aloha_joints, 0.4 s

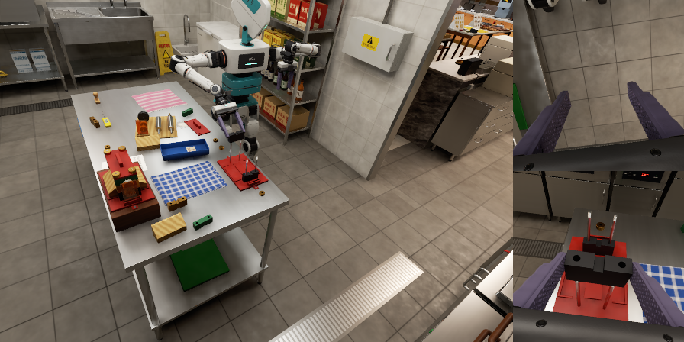R joints 112 68 -122 98 -123 32 53, 658 -402 201, 81 2 -58, 0 -100 -4, 88. L joints 107 36 -81 112 111 -102 80, 373 125 266, 0 0 -100, -1 100 0, 80. Torso joints 399. Base. Camera 1758 -1066 1005, -62 47 -63, 54 84 10
[1.875, 0.632, -1.413, 1.952, 1.935, -1.783, 1.388, 0.63, 1.960, 1.185, -2.134, 1.704, -2.151, 0.563, 0.928, 0.69, 0.399, 0.000, 0.000, 0.000]

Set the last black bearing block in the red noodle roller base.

[1.875, 0.634, -1.412, 1.955, 1.936, -1.783, 1.389, 0.63, 1.930, 1.191, -2.126, 1.709, -2.200, 0.547, 0.967, 0.61, 0.399, 0.000, 0.000, 0.000]
